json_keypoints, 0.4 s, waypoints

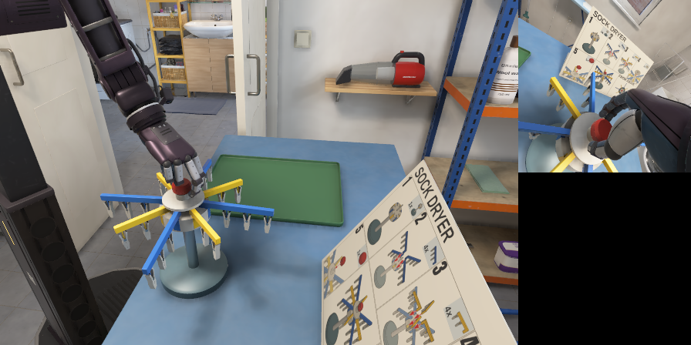R 26 -561 219, 0 0 -100, 6 -100 0, 39, tips 13 14 104, 20 65 105, 6 65 106, -8 34 55, -18 33 49. Base. Camera -286 -998 556, 66 55 -52, 64 -77 -1
{"arm": {"points": [26.9, -561.2, 339.1, 24.5, -531.8, 219.1, 28.2, -590.4, 219.0], "thumb": [12.6, 13.6, 104.3], "index": [19.6, 64.6, 105.2], "middle": [5.7, 65.2, 105.6], "ring": [-8.0, 33.8, 54.9], "little": [-18.0, 33.1, 49.3]}, "base": [0.0, 0.0, 0.000]}

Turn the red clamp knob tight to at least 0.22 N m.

{"arm": {"points": [24.1, -560.5, 338.8, 11.5, -540.2, 218.7, 36.6, -581.4, 218.8], "thumb": [12.6, 18.6, 104.3], "index": [19.6, 59.6, 105.2], "middle": [5.7, 59.1, 105.6], "ring": [-8.1, 33.9, 55.2], "little": [-17.5, 32.7, 50.2]}}
